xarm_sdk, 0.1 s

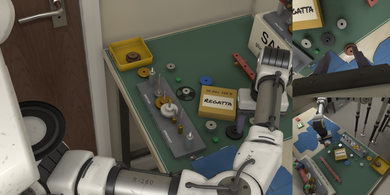R 769 25 64, 0 -1 -100, 89 -45 0, 60. Base. Camera 246 -487 908, 27 62 -74, 92 -39 1
arm.set_servo_cartesian([769.4, 24.5, 63.7, 179.9, 0.3, 63.1])
arm.set_gripper_position(464)
base.move(0.0, 0.0, 0.0)

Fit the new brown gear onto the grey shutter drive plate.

arm.set_servo_cartesian([781.5, -5.6, 49.7, 179.8, 0.3, 63.1])
